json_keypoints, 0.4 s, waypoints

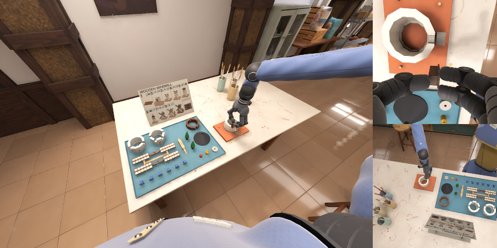R 707 -369 155, -1 1 -100, -91 -41 1, 11, tips 0 -18 159, 15 15 160, -15 15 160. Base. Head -3 47. Camera 136 -11 783, 68 -3 -73, -5 -100 0
{"arm": {"points": [708.4, -369.7, 274.9, 721.2, -362.9, 154.8, 693.2, -375.3, 155.0], "thumb": [0.0, -18.3, 158.8], "index": [15.2, 14.8, 160.1], "middle": [-15.2, 14.8, 160.0]}, "base": [0.0, 0.0, 0.000], "head": [-0.048, 0.821]}

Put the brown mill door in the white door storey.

{"arm": {"points": [737.9, -418.4, 258.0, 746.5, -414.5, 137.9, 728.2, -422.6, 138.0], "thumb": [0.0, -11.3, 154.8], "index": [15.2, 9.8, 158.1], "middle": [-15.2, 9.8, 158.0]}, "head": [-0.045, 0.821]}
